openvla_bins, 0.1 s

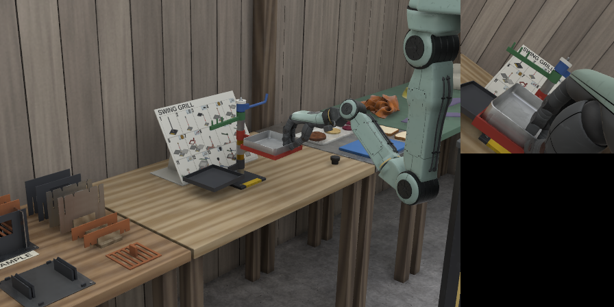R 207 -35 2197, -40 76 52, -71 -61 35, 2, tips 19 44 148, 27 66 150, 5 64 150, -16 62 147. Base. Camera 887, 0 -94 -33

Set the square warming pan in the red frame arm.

128 123 126 128 128 128 5 128 128 128 128 128 128 128 129 128 128 128 128 128 128 128
